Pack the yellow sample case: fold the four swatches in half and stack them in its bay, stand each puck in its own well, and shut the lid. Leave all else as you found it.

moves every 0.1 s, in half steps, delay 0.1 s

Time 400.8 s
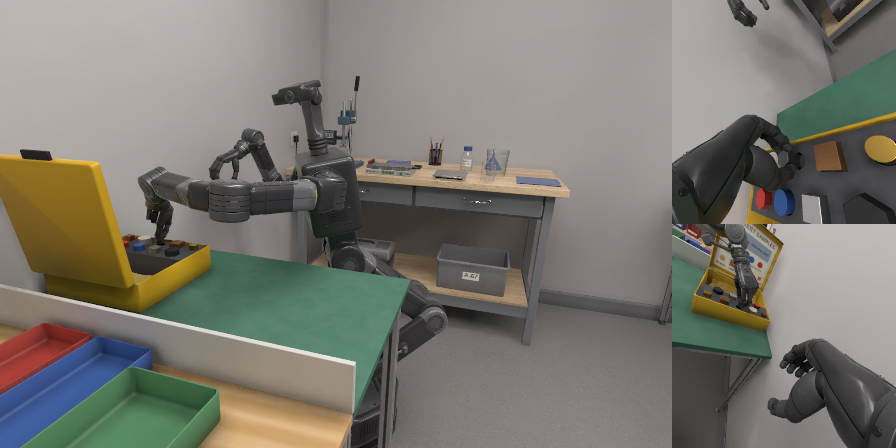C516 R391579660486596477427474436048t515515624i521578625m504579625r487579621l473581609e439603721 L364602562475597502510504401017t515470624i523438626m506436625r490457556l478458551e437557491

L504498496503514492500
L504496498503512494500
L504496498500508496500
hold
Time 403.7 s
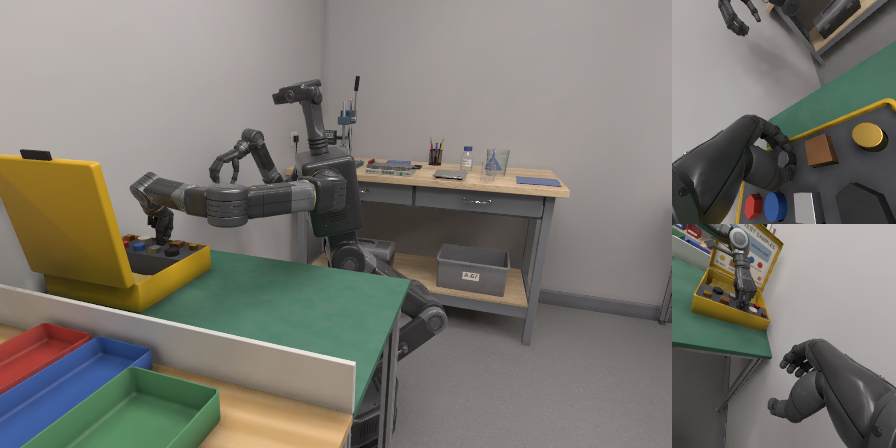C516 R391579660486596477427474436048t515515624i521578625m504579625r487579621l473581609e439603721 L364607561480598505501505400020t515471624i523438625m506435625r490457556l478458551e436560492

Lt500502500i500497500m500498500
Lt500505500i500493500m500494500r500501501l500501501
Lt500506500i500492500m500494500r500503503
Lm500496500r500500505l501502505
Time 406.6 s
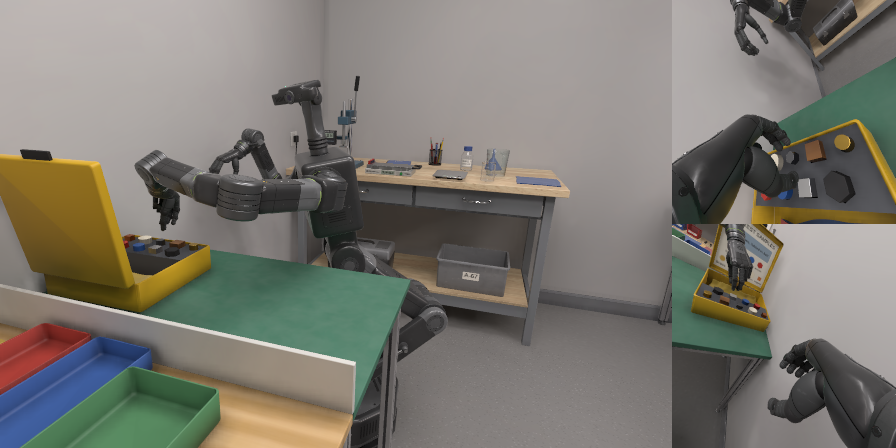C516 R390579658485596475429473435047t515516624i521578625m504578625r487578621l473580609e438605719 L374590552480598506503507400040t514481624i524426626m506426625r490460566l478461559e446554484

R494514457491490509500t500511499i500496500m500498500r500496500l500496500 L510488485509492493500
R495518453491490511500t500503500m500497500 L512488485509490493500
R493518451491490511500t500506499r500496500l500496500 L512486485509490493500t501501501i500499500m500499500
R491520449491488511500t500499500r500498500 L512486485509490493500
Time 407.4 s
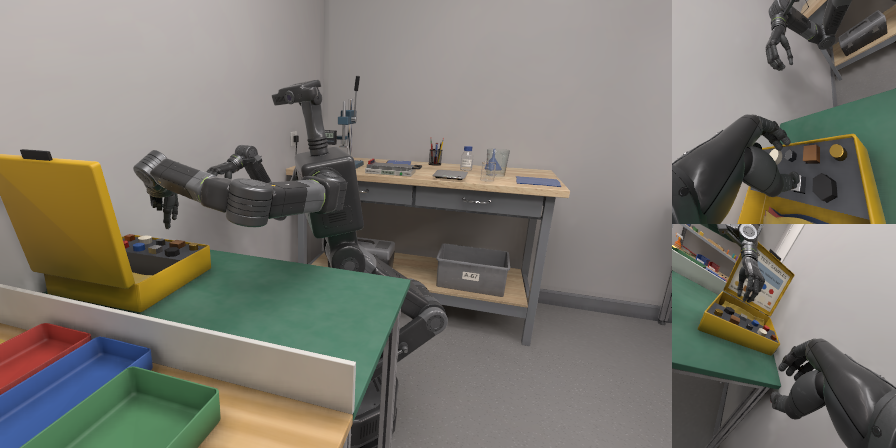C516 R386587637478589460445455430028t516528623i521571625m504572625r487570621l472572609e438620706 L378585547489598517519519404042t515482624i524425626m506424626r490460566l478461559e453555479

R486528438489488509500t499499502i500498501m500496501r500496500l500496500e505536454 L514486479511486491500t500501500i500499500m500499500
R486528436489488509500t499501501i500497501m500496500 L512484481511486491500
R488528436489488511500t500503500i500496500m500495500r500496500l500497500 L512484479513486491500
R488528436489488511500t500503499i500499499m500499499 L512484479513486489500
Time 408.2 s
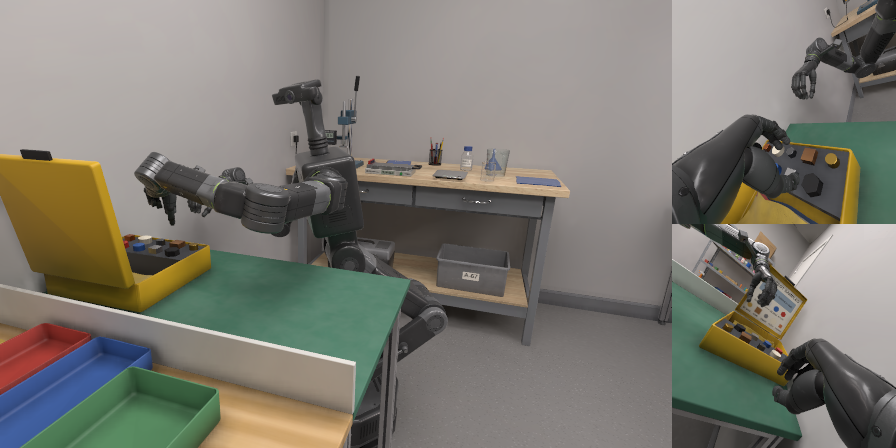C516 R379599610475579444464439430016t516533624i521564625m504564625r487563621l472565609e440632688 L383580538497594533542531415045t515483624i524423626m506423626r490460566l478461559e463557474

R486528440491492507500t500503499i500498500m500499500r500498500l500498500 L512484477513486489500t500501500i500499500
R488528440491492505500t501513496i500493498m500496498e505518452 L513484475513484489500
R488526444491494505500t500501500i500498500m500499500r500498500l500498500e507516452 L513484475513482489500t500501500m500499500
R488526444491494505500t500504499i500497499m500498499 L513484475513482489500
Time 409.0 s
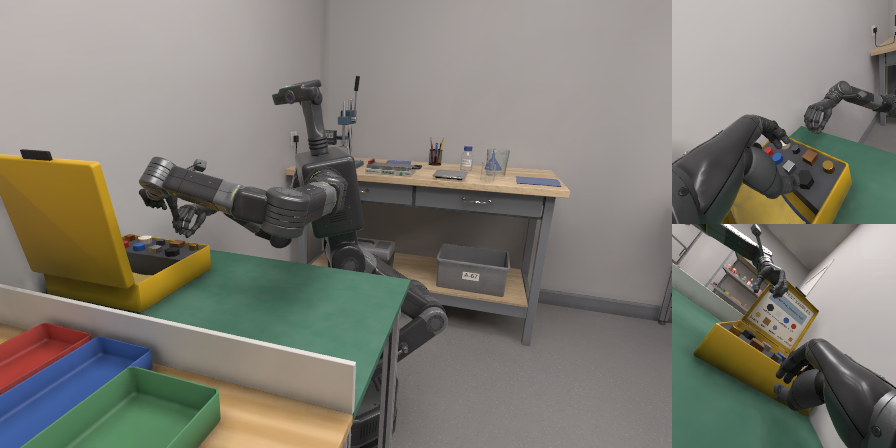C516 R374611586475570434475429434006t515537624i521559625m504559625r487559621l472561609e441637671 L387574528501586551565538434048t515485624i524422626m506421626r490460566l478461559e475558470

R490520461494496503500t501504499i500498499m500499500r500499500l500499500e494500481 L509484473515482488500i500499500m500499500
R492518465t499496502i500501501m500500501e493498489 L509486473515482488500
R493514471496498502500t500501500i500499500e488494495 L509484473515482489500i500498500m500499500
R496508479t500496501i500501501e490496497 L511484473515482489500
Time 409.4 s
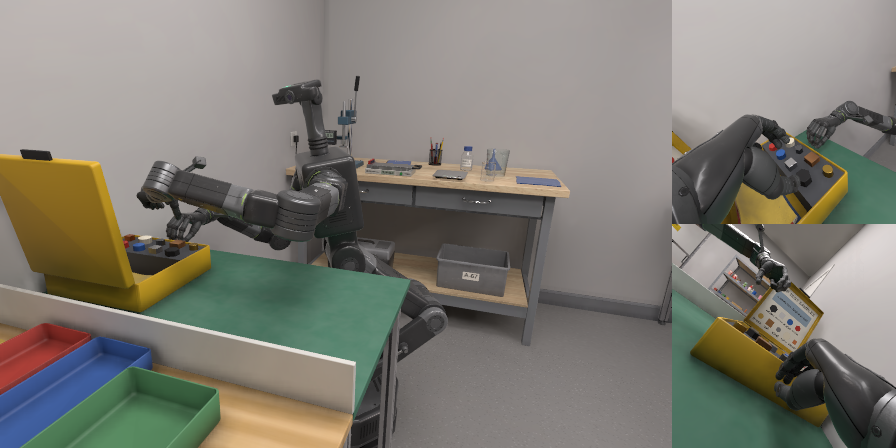C516 R371615578476568431478427436003t515539623i521557625m504558625r487558621l472560609e440637669 L389571522501580560576539447050t514486624i524421626m506421626r490460566l478461559e480559468

R497504488t500498501 L511486473515482488500t501501500m500499500
R499498494 L509486473515484488500
R498496496 L507486471515482488500t500502500i500499500m500499500
R498496498 L507486471515482488500
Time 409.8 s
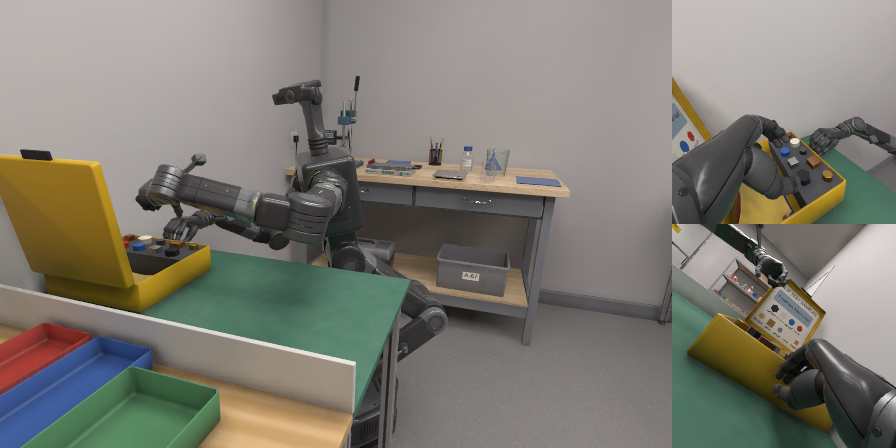C516 R371616575476567430478426437006t515536625i521557626m504558625r487558621l472560609e439637668 L390568516500572569585537462052t515487624i524419626m506420626r490460566l478461559e486560468

R500498498e491494507 L507486473515482488500m500498500
R500498496e491494509 L507486473515482488500t500501500
R500500496 L507488471515482488500t500501500i500499500
R499500494 L507488471515482488500t500501500
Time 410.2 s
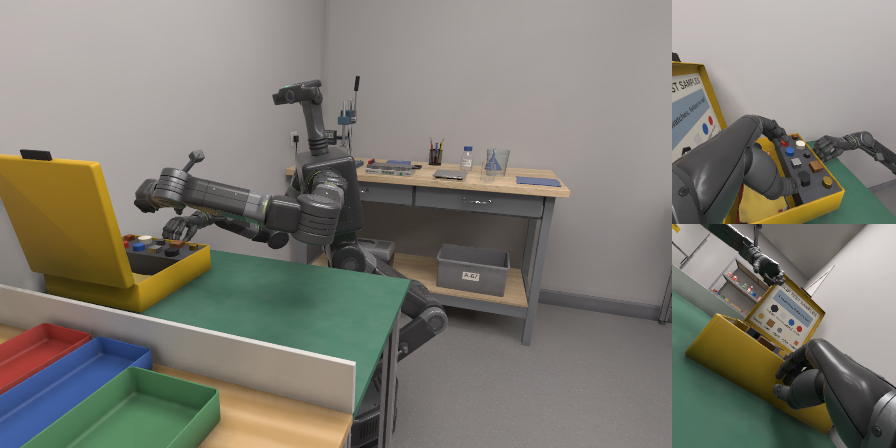C516 R370616574476567430478426437005t515536625i521557626m504555624r487558621l472560609e437636669 L392565510496564576592532477055t515488624i524419626m506418626r490460566l478461559e491560467

R499500494 L507488469517480488500t500502500i500498500m500499500
R499500494m500504502 L507486471518478486500
R499500494 L507488471520478486500m500498500
R499500494m500505503 L505488470520478486500t500501500
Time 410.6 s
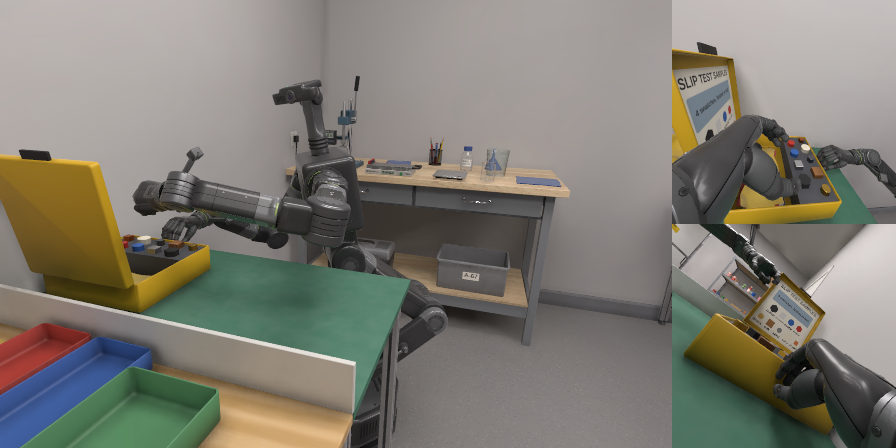C516 R370616573475567430478425437004t515536625i521557626m504554624r487558621l472560609e437636668 L393563504491555583597525495058t515490624i524417626m506417626r490460566l478461559e496561467

R499500492m499506503 L505490468520478484500t500502500i500498500m500498500
R499500492m499507503 L505488470520476484500
R499500492 L507490471520476484500
R499500492m499509503 L507490471520478484500m500499500
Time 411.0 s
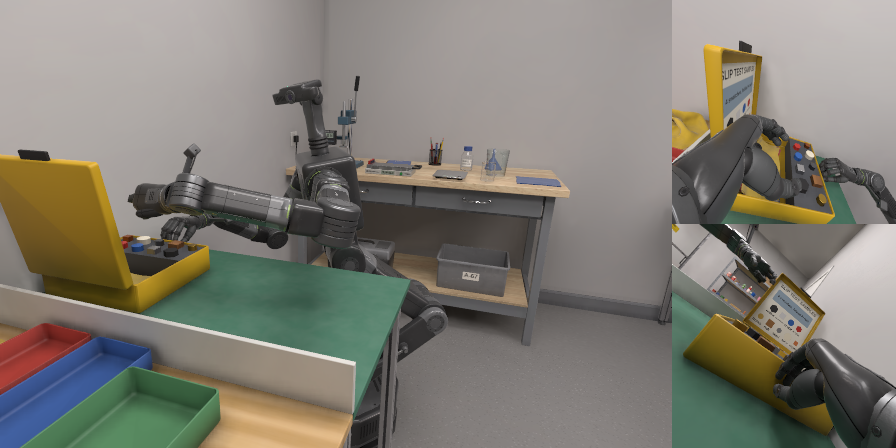C516 R370616572475567430479425437004t515536625i521557625m504554624r487558621l472560609e437636668 L393560498482544588598513514061t515491624i524415626m506415626r490460566l478461559e501562467

R499500492e490494503 L505490468520478484500t500501500i500499500m500498500
R497502490m500510503e487492505 L503490470520478486500
Rm500511503e490494499 L503490470518478486500t500502500i499498500
R499502490m500512504 L503490470518478486500
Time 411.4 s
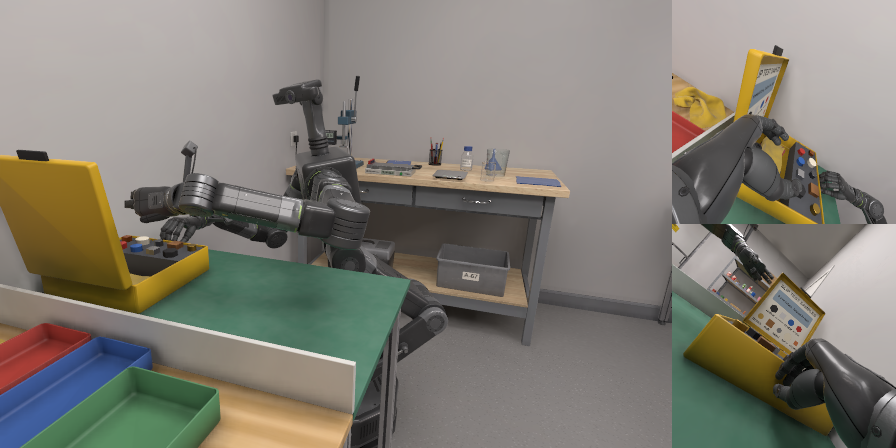C516 R369616572475566430478425437004t515536625i521557625m504554624r487558621l472560609e435635668 L394558490471533590595498532063t515492624i524414626m506413626r490460566l478461559e506563468

R499500490m500512504 L503490470518480486500t500502500m500499500
R499500488m500512504 L501490468517480488500
R499500488m499513504 L499492470515482488500i500499500m500499500
R499500488 L499492470513484489500
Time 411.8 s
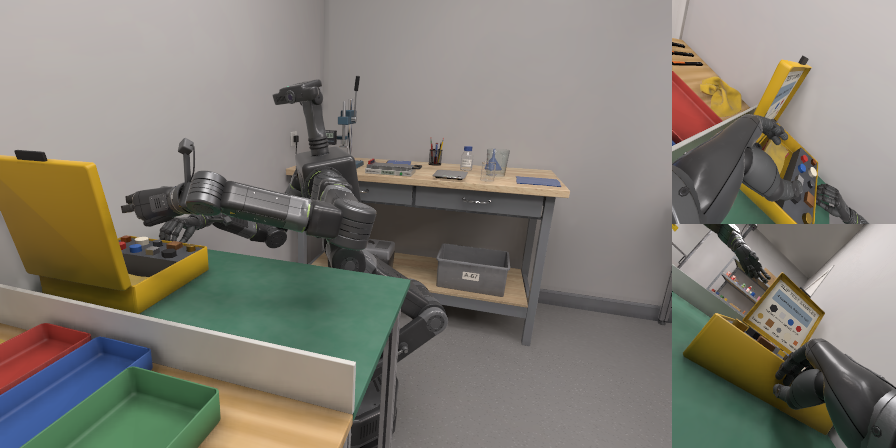C516 R369616571475566430478425437004t515536625i521557625m504554624r487558621l472560609e435635668 L394556485462526589589486543066t515494624i523413626m506413626r490460566l478461559e508563468

R499500488m499514505 L499492470513484489500t500501500i500499500m500499500
R497500488 L499492468513486491500
Rm499515505e486492503 L497494470511488491500t500501500i500499500m500499500
R497500488 L495494469509490493500
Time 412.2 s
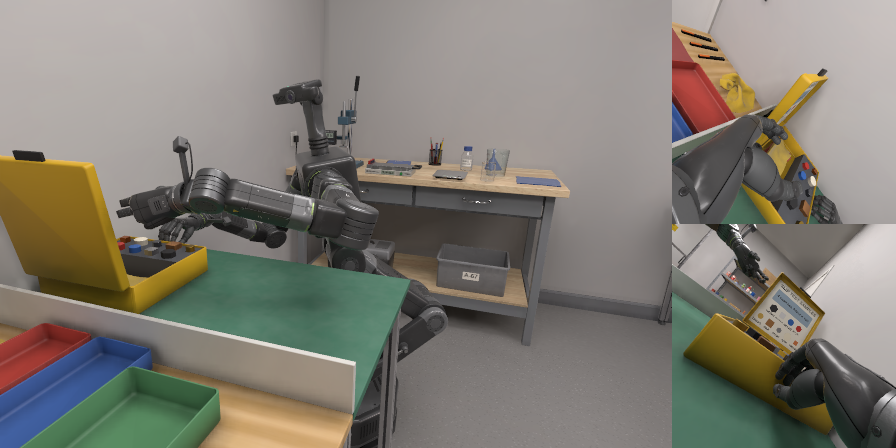C516 R369616570475566430478425437005t515536625i521557625m504555624r487558621l472560609e434634668 L393555478454521586583476550067t515494624i523412626m506412625r490460566l478461559e508563468

R497500488m500515505 L495492471509490493500t500501500m500499500
R497498488m500516505 L495492471507490495500
R497498488 L493494469507492495500
R499498488 L493494471504496496500
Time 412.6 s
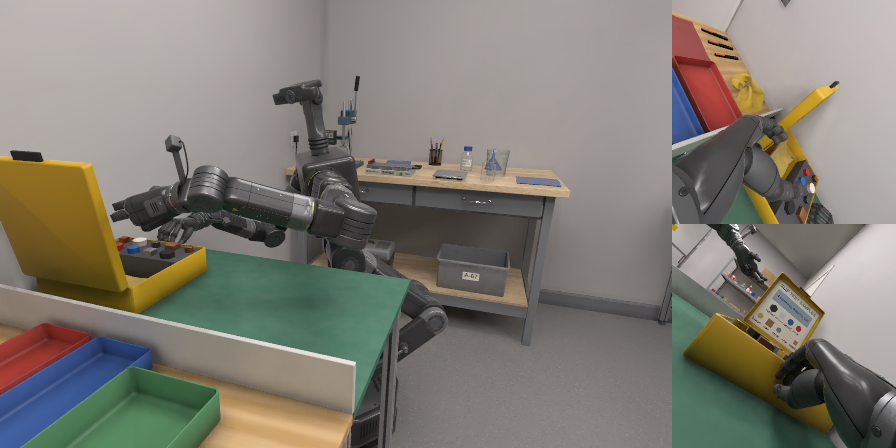C516 R368616569475567430478425437005t515536625i521557625m504556625r487558621l472560609e433634667 L392554472449518584578469554069t515495624i523412626m506411625r490460566l478461559e507563468

R499498488 L493494473502496496500
R499498488m499516504 L491494473502496498500
R499498488 L491494473
R499498486m499516504e488494497 L489496473
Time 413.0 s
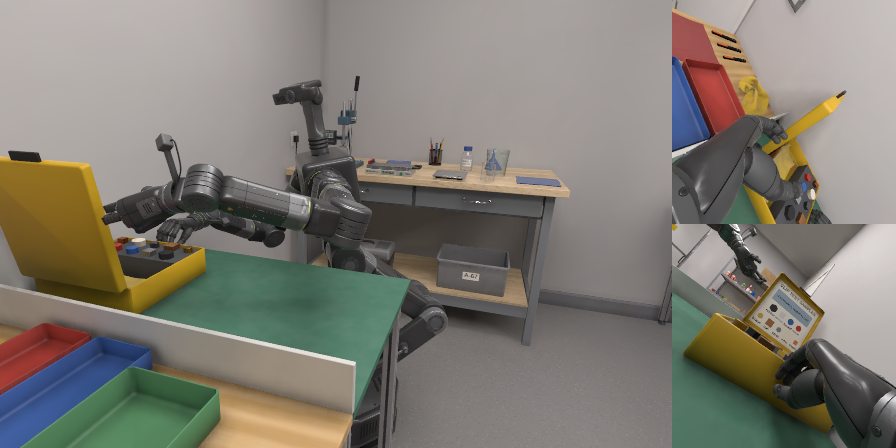C516 R368616568475567430478425437005t515536625i521557625m504556625r487558621l472560609e433634667 L390553465447517583576466555069t515495624i523412626m506411625r490460566l478461559e503562467

R497498486e484490502 L487496471
Rm499517505e483488504 L481496472
R497498488 L479494474
R499498488e486492499 L478496476
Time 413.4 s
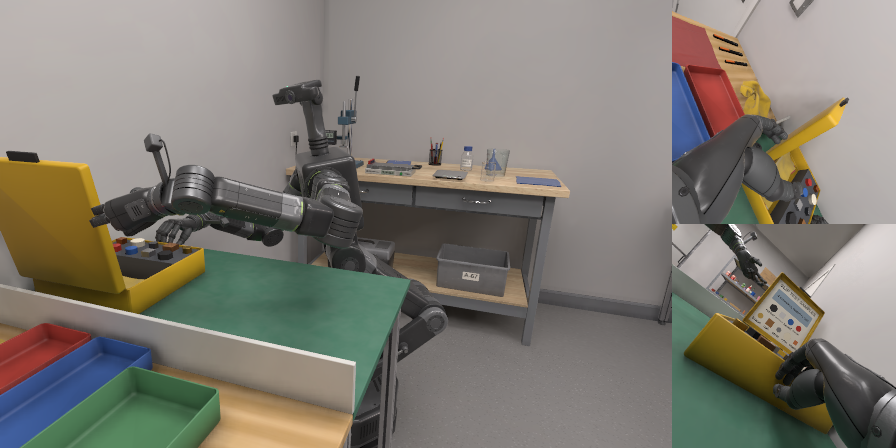C516 R368616567475567430478425437005t515536625i521557625m504556625r487558621l472560609e431632668 L387552459447517583576466555069t515495624i523412626m506411625r490460566l478461559e497561467

R499498488 L480498476e470490499
L488498485
hold
hold
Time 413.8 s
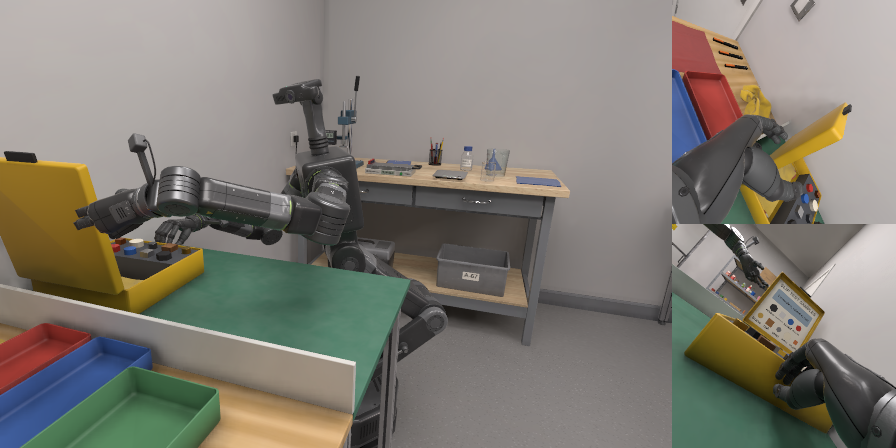C516 R367616566475567430478425437006t515536625i521557625m504557626r487558621l472560609e431631668 L383552455447517583576466555069t515495624i523412626m506411625r490460566l478461559e493559467

hold
hold
hold
Rm499513503
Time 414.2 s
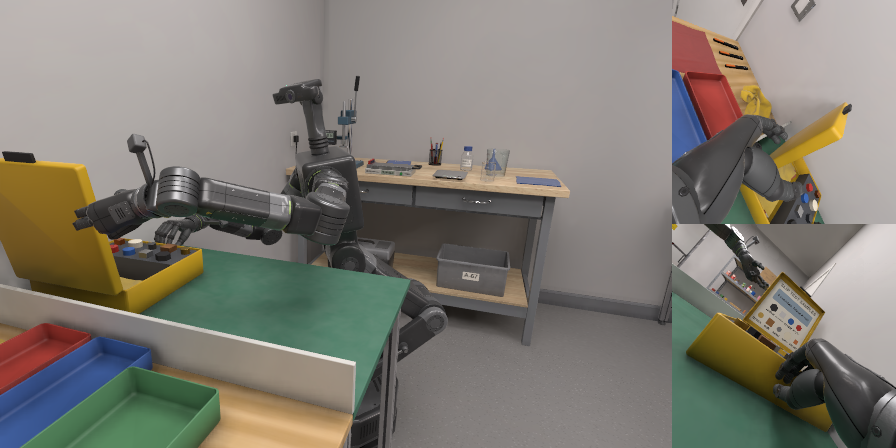C516 R367617566475567430478426437007t515536625i521557625m504560627r487558621l472560609e431631668 L383552455447517583576466555069t515495624i523412626m506411625r490460566l478461559e493560467

Rm500511503 L504494504
Rm500510502
Rm500508502 L502496504
hold
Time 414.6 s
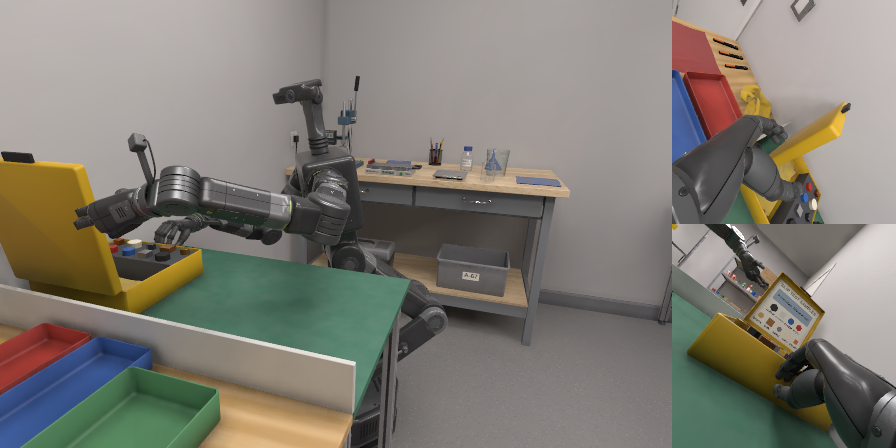C516 R367617565475567430478426437008t515536625i521557625m504562627r487558621l472560609e430631668 L384552455447517583576466555069t515495624i523412626m506411625r490460566l478461559e493560467

Rm500506501
Rm500504501
Rm500503501
Rm500502501
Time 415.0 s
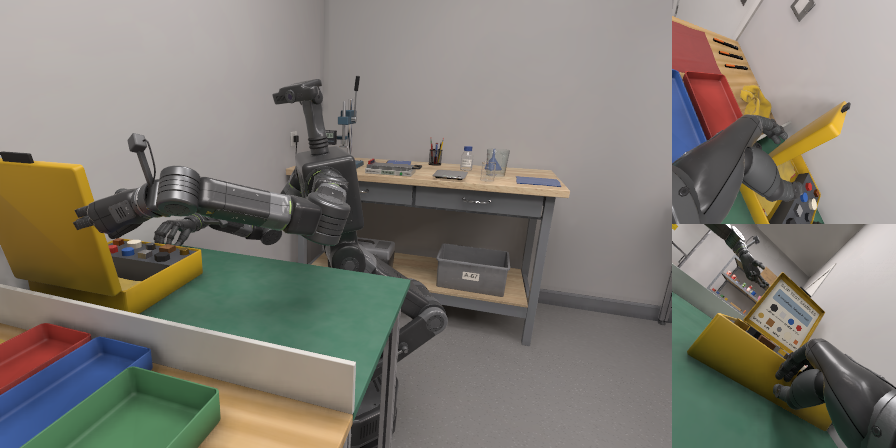C516 R367616565476567430478426437009t515536625i521557625m504563627r487558621l472560609e430631668 L384552456447517583576466555069t515495624i523412626m506411625r490460566l478461559e493560467

Rm500501500
Rm500500499
Rm500499499
Rm500498500 L497496506
Rm500498500 L489496511i500499500
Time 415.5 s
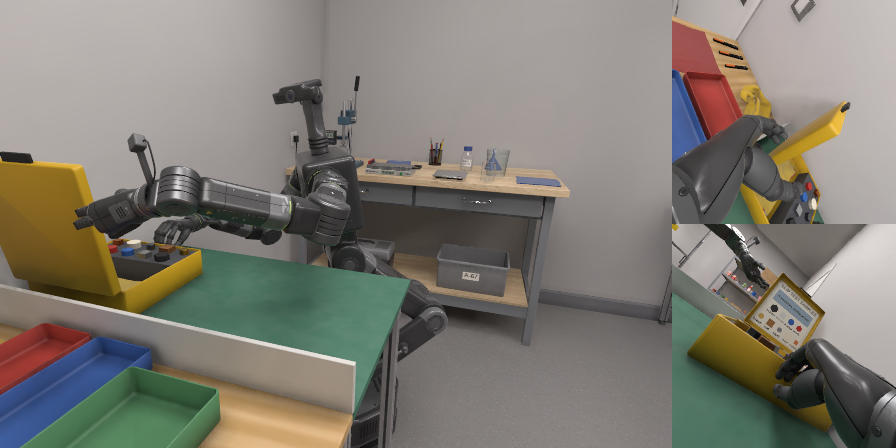C516 R367616565476567430478426437008t515536625i521557625m504561626r487558621l472560609e430631668 L383552456447517583576466555069t515495624i523412626m506411625r490460566l478461559e493560467

Rm500497499 L478496516
R500498502m500497499 L472496517i500499500m500501500
L468496517t500498500
L468496517t501493500i500502500m500504500r500500499l501499499
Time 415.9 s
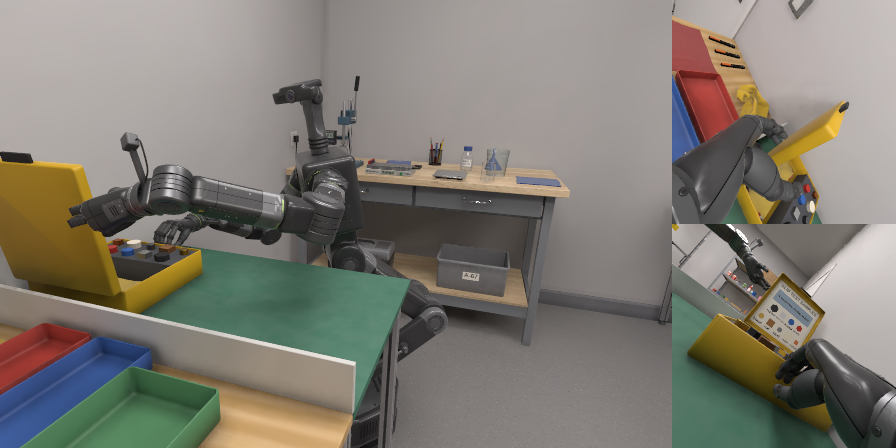C516 R367616565476567430478426437006t515536625i521557625m504558625r487558621l472560609e430631668 L378552458447517583576466555069t515495624i523411626m506411625r490460566l478461559e489559467

L466496519t501500500i500498500m500501500r500500501l501500500
L466496519t500492500i500504500m500505499r500500499l501500499
L464496516t500498500i500501500m500503500r500500501l500500501
L467496513i500503500m500503500
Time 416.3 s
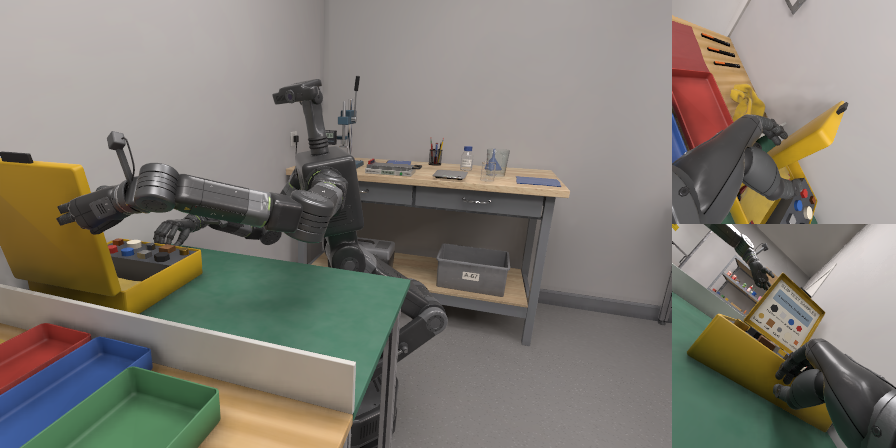C516 R367616565476567430478426437006t515536625i521557625m504558625r487558621l472560609e430631668 L369552462447517583576466555059t515489625i523413626m506416625r490460566l479461559e483558468

L471496513t500498500i500503500m500504501e477490506
L477496512t500497500i500504500m500504500
L487494513498500502500t500496500i500508500m500505500
L495494512496500504500t500497500i500504500
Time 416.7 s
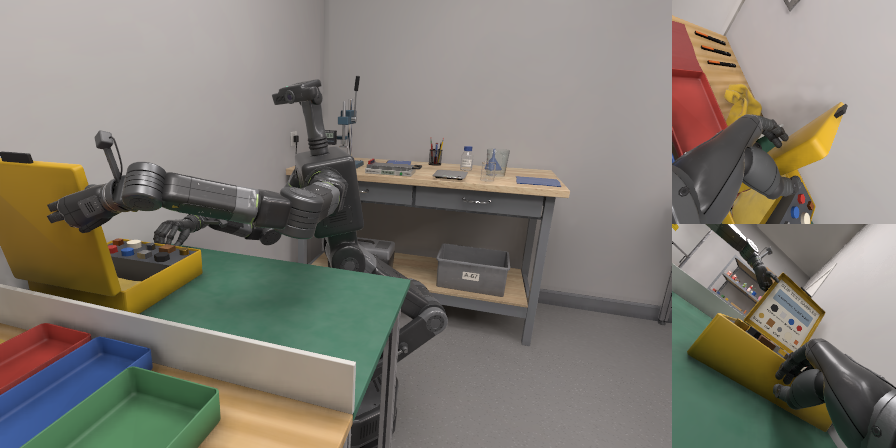C516 R367616565476567430478426437006t515536625i521557625m504558625r487558621l472560609e430631668 L365551463447517583576466555053t515486625i523417626m506420625r490460567l479461560e479557469

L505494513495498506500i500504500
L508492517493500505500t500496499m500503499r500500499l500500499
L508492523491500507500t500493499i500503499m500504499r500500498l500500498
L507490527491500509500r500500497l501500497
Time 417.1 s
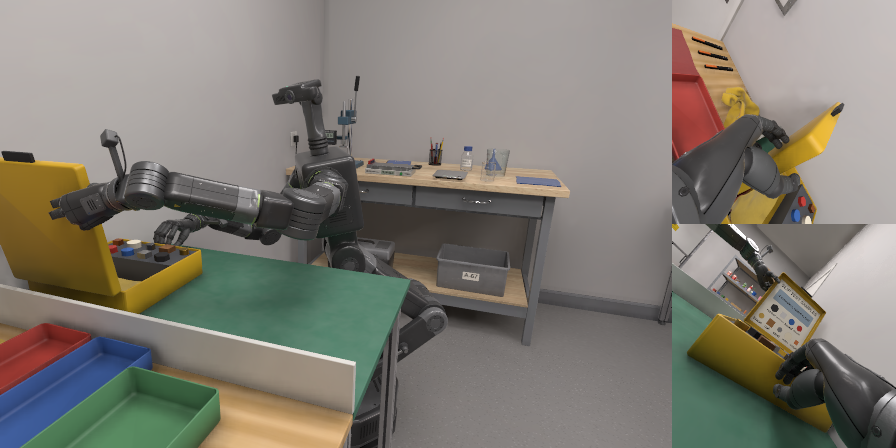C516 R367616565476567430478426437006t515536625i521557625m504558625r487558621l472560609e430631668 L365551466446519582577472557045t515482624i523421626m506422625r490460566l478461559e481557468

L511490527489498509500t500502500m500500501r500500501l501500501
L511490529489500511500m500499500
L511492529489500511500m500499500r500500502l500500502
L511494531489500511500i501501501
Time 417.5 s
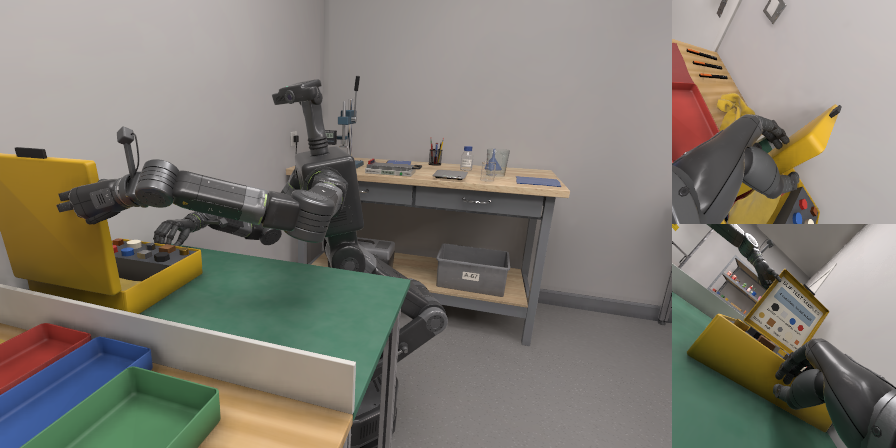C516 R367616565476567430478426437006t515536625i521557625m504558625r487558621l472560609e430631668 L367550471444521580579482559046t515483624i523422625m506422625r490460566l479461560e486558468

L511494531489500511500
L511494533487500511500
L511496531487500511500i500501500
L511496533489502511500
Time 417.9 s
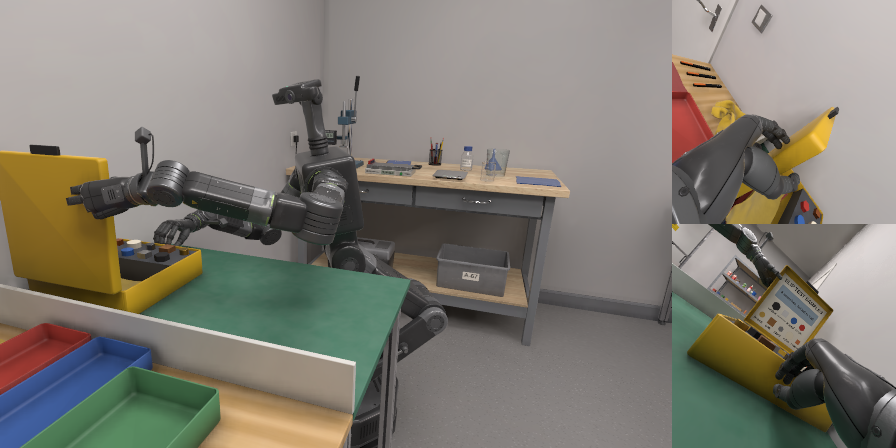C516 R367616565476567430478426437006t515536625i521557625m504558625r487558621l472560609e430631668 L369550477442524578579493561047t515484624i524422626m506422625r490460566l479461560e491559467

L513496533489502511500
L513498533489502511500
L511498531489502511500i500501499
L511500531489502511500
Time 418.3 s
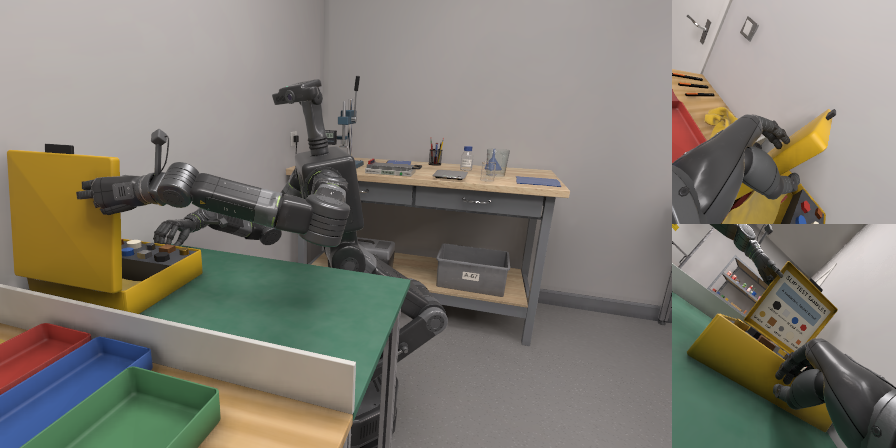C516 R367616565476567430478426437006t515536625i521557625m504558625r487558621l472560609e430631668 L371550483441526577580504560047t515484624i524422626m506422625r490460566l479461560e494561467

L511500531487502511500
L513502533487502511500
L511502531489500511500
L511502531489502511500r499500500
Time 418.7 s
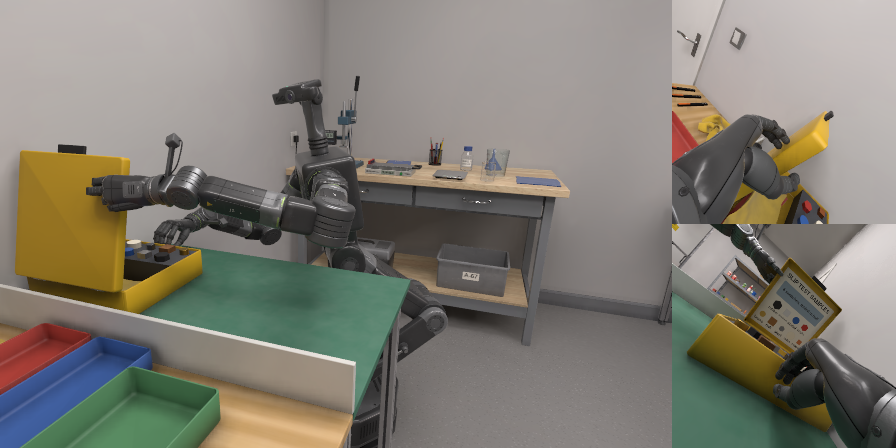C516 R367616565476567430478426437006t515536625i521557625m504558625r487558621l472560609e430631668 L373551488440528575580515558046t515484624i524423625m506422625r490460566l479461560e497561467

L511502527491502509500
L510502523491502507500i500500501
L508502519493500505500
L504500517495502506500
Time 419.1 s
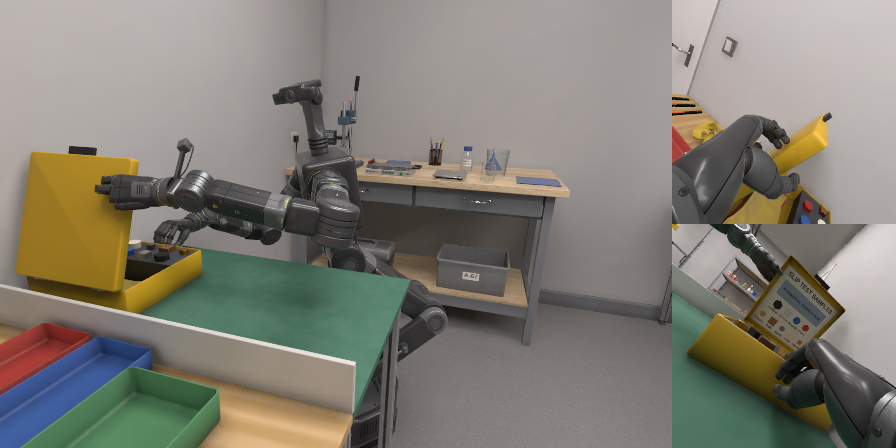C516 R367616565476567430478426437006t515536625i521557625m504558625r487558621l472560609e430631668 L375552493439529574579524556047t515484624i524422626m506422625r489460566l479461560e499562467

L503498510r501500500
L501498506498500502500
hold
L502496504
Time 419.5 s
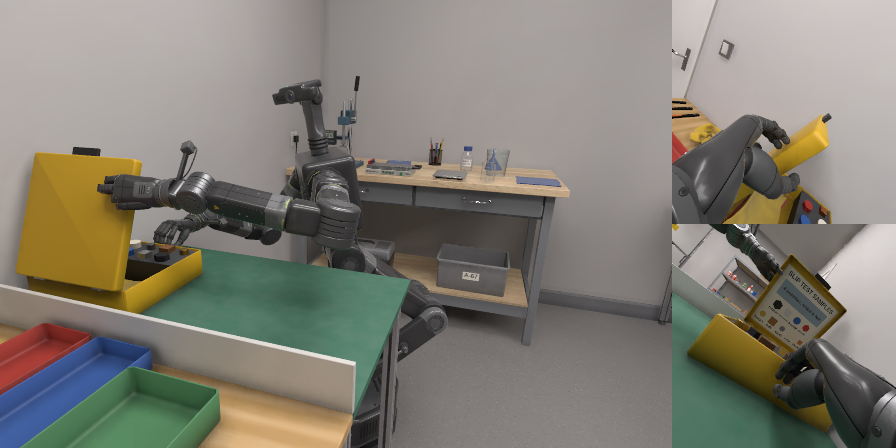C516 R367616565476567430478426437006t515536625i521557625m504558625r487558621l472560609e430631668 L375552494439529574579525556046t515484624i524423626m506422625r490460566l479461560e500562467

hold
hold
R505496511 L505498511496500500500
R506494517 L507500515494502501500
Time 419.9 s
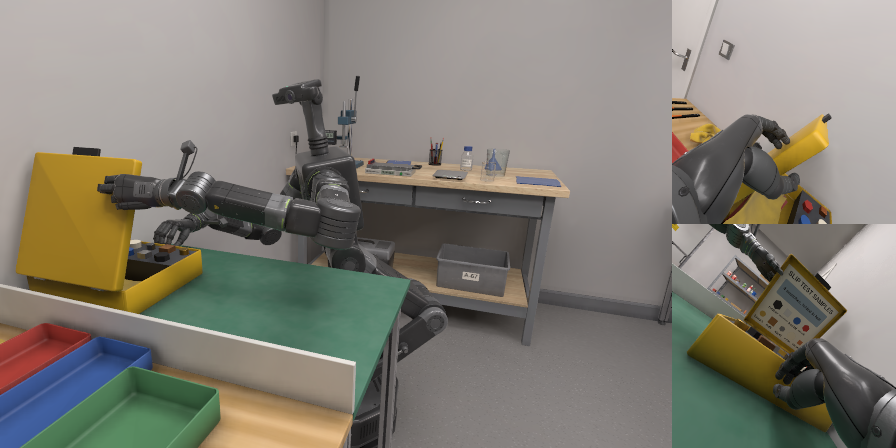C516 R367616565476567430478426437006t515536625i521557625m504558625r487558621l472560609e430631668 L375552494439530573579526555046t515484624i524423626m506422625r490460566l479461560e500562467

R508492523 L508502519492502503500
R507490525502502498500 L506504521492502503500
R509490529 L508504523492500503500i500500499
R511490531 L508504523492500503500t500501500
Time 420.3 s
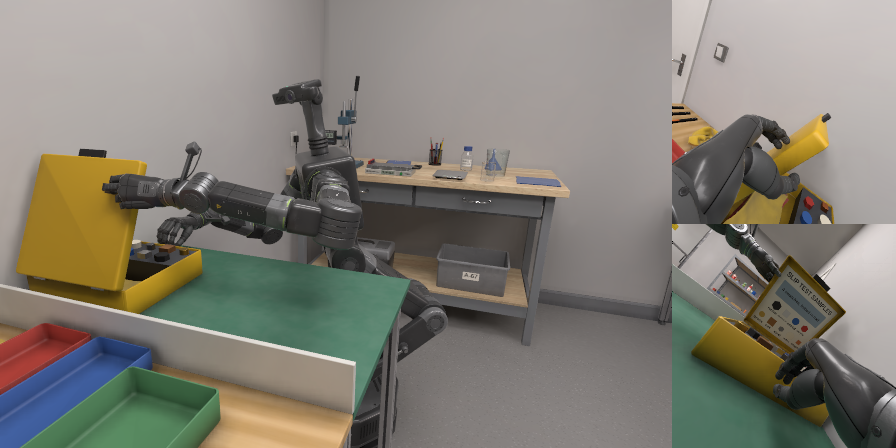C516 R369615570476568431477427436006t515536625i521557625m504558625r487558621l472560609e431631672 L376553498439533572579530553046t515484624i524423626m506422625r490460566l479461560e500562467

R511492531502500500500 L510504523490502503500
R511490533 L507506525488502503500
R511488533502502500500 L507508525488502503500
R510490535 L509510527488502503500
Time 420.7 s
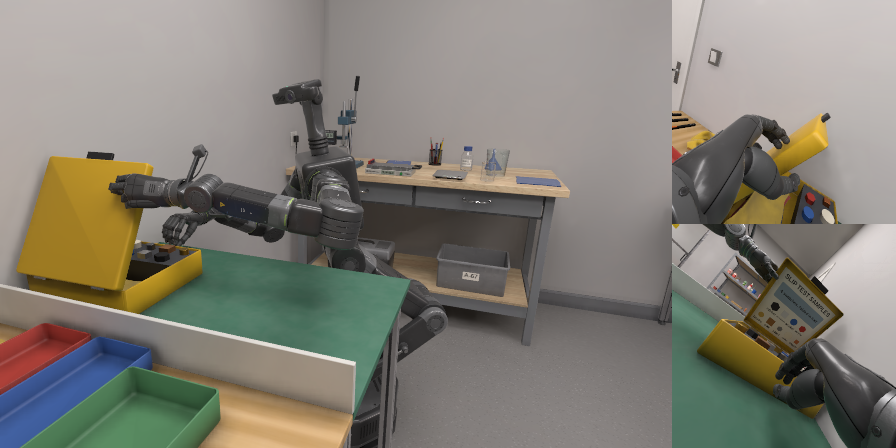C516 R371613577475569432477428435006t515536625i521557625m504558625r487558621l472560609e433631678 L378556502439538570579537549047t515484624i524422625m506422625r490460566l479461560e501562467

R513490533 L509510527487502505500
R513490533502500498500 L509510527485502505500i500499500
R511490531 L509512529485502505500
R509490531502502498500 L509512529485502505500
